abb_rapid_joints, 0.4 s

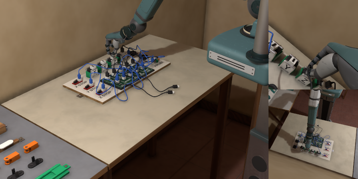R joints -10 71 77 -18 1, 759 138 92, 23 5 -97, 96 15 24, 5, tips 14 32 125, 16 59 127, 7 46 62. Torso joints 836. Base. Camera -654 1175 867, 67 -56 -49, -64 -76 -1
MoveAbsJ [-9.9,70.5,77.2,-18.4,1.1], vmax, fine, tool0;
g_MoveTo 5.4;
Set_thumb [14.3,31.8,125.1];
Set_index [15.6,58.7,126.9];
Set_middle [6.7,45.6,62.3];
Set_torso [836.2];
Set_base [0.0,0.0,0.0];

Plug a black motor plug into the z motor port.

MoveAbsJ [-10.9,72.0,76.0,-18.7,1.0], vmax, fine, tool0;
g_MoveTo 0.0;
Set_thumb [16.3,42.1,122.8];
Set_index [17.3,47.5,123.7];
Set_middle [6.7,44.6,63.8];
